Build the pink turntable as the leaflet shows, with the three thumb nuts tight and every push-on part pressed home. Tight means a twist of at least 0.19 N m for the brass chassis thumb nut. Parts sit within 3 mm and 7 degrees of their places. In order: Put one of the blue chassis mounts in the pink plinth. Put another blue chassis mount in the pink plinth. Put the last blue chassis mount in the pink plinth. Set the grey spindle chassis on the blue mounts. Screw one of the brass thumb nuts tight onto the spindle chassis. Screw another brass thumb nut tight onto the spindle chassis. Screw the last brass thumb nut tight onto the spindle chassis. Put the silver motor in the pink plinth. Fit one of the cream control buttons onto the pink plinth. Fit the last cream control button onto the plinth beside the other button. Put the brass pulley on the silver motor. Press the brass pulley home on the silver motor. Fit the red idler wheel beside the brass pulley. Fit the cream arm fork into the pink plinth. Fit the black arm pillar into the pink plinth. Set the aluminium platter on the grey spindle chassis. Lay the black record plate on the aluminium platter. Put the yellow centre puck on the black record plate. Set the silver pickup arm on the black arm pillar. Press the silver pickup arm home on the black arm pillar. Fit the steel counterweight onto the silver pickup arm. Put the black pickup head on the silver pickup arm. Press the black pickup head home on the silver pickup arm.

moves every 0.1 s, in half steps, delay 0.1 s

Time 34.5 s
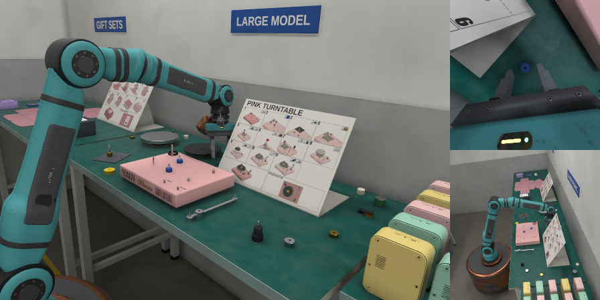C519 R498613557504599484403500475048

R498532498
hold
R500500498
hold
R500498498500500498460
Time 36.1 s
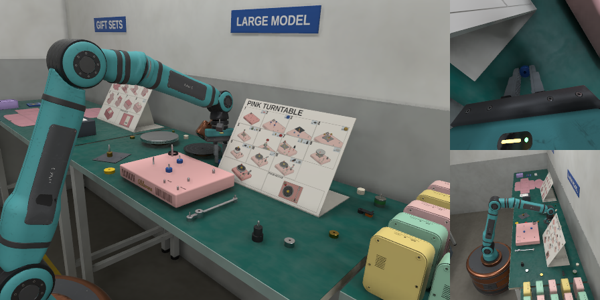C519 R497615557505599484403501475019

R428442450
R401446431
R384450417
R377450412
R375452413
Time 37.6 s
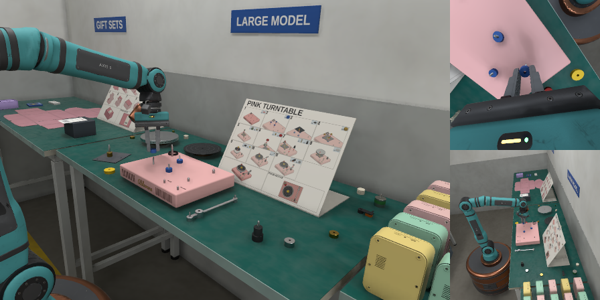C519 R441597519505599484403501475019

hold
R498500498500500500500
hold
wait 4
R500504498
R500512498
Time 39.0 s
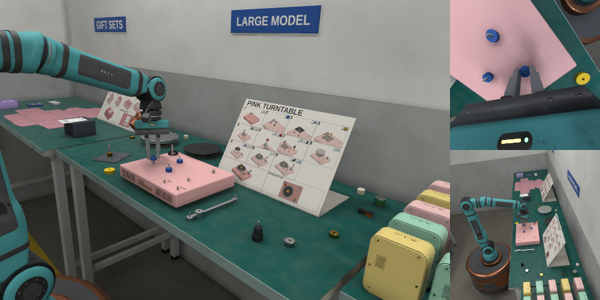C519 R441603519505599484403501475019

R500518498
R498510498
R498504498
hold
hold
hold
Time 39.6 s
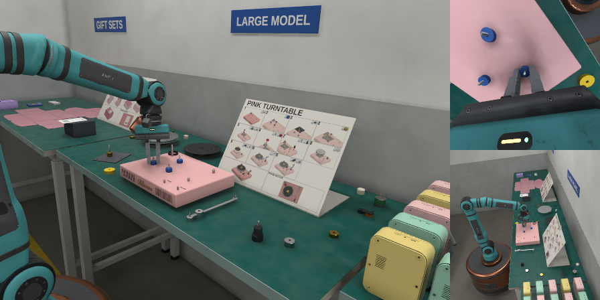C519 R441606519505599484403500475019

hold
R498498498500500500515
hold
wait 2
R500490498
R500480498
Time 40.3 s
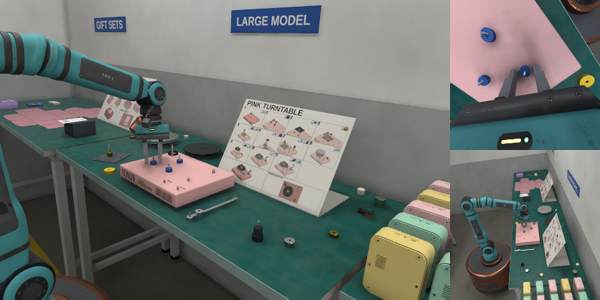C519 R441606519505599484403500475034

R498460500500502500500
R494440501
R480438512502508500514
R462454531504516499500
R438480552506526499500
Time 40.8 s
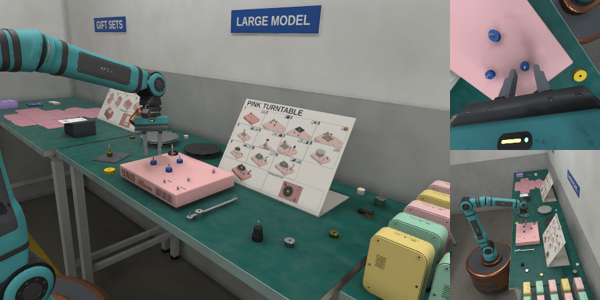C519 R439596521504599484403501478048

R416498574506536501500
R398508588508544500500
R388512598510550500500
R385514601512550497500
R383514601512550497500
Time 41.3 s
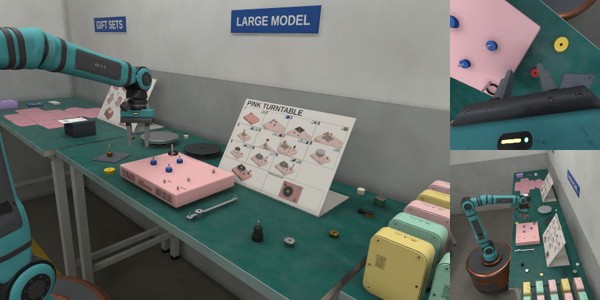C519 R420597539501599489400502509048

R385514601512550499500
R385516601512552499500
R390514596512548499500
R400512587510544500500
R421512568508534500500
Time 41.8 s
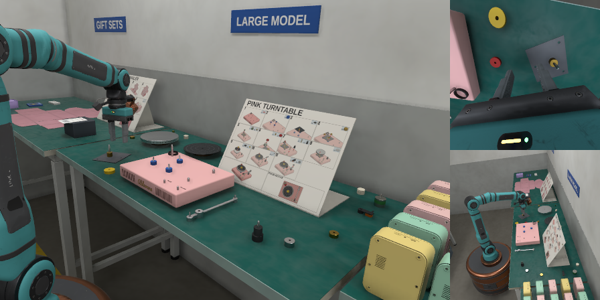C519 R395600562501600497411502545048

R445516547506524501500
R469516525504514501500
R486510511
R495504503
hold
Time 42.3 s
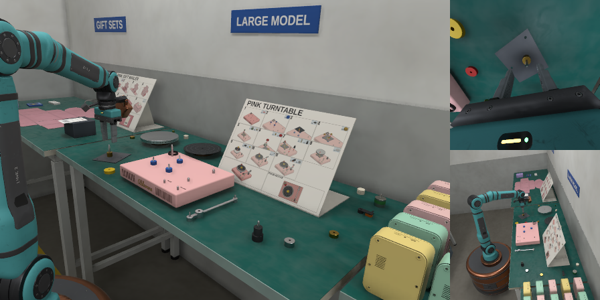C519 R386603571500600500419500558048

hold
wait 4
R498510498
R495524497
R493546497
R493560497
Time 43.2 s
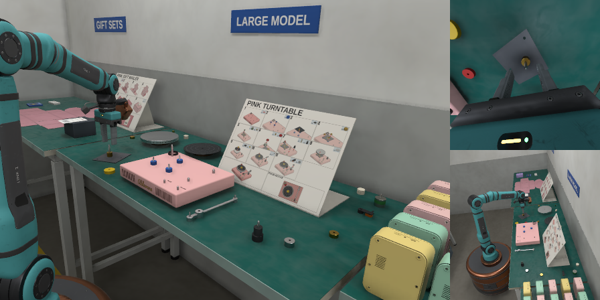C519 R385608571500600500419500558048

R495564497
R498554498
R498534498
hold
hold
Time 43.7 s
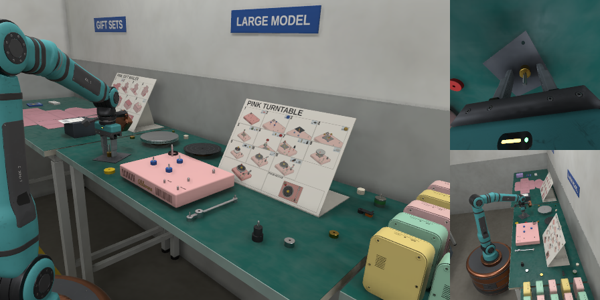C519 R385618571500600500419500558048

hold
R500498498500500500460
R500498498500500500460
R500498498500500500460
R498498498
hold
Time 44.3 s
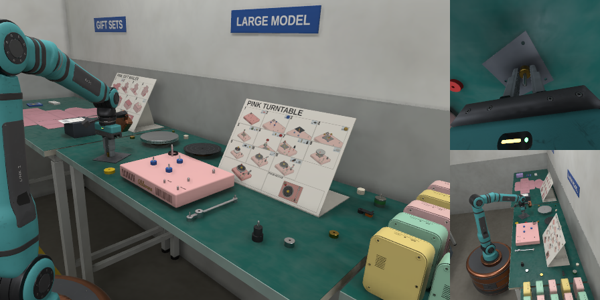C519 R385618571500600500419500558021

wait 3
R500486498
R501472496
R512454487502494500500
R529444475502486500500
R557444453500474500500
R582452435500464498500
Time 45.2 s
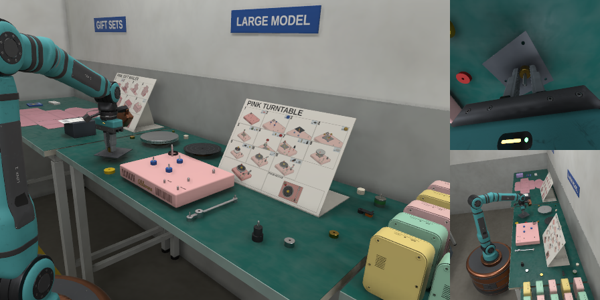C519 R390610567500600500414499551021

R601460419500456498500
R608462413500452498500
R612462410500450498500
R613462410500450498500
R613460410500450498500
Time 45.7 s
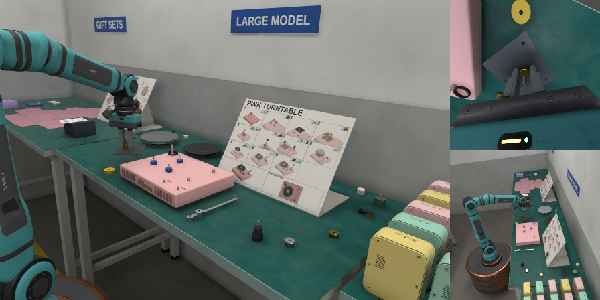C519 R414602548500600501401500517021

R615460409500450498500
R613460410500450498500
R613462410498450498500
R610462411498452498500
R605464416498454498500
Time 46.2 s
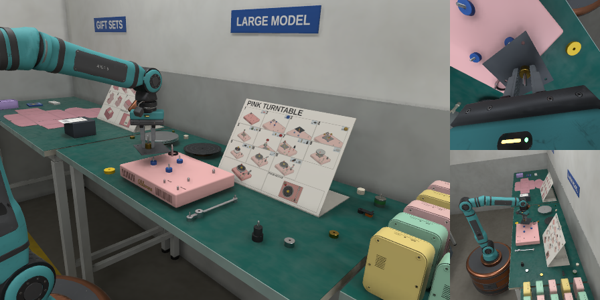C519 R439594528500600501402500478021

R589474428500462498500
R568488446500470498500
R542506466500482498500
R521520483
R508526492500496500500
